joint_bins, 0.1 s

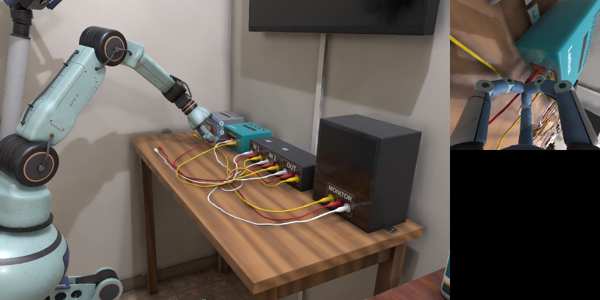R joints -29 23 89 -62 51 131, 619 158 35, 56 -38 -74, 25 -77 59, 0, tips 0 -8 133, 5 3 131, -6 7 134. Torso joints 24. Base. Camera 45 -1046 436, 42 85 -31, 90 -44 1

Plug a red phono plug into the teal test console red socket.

128 129 127 128 128 127 11 128 129 127 126 127 127 129 128 127 128 128 128 128
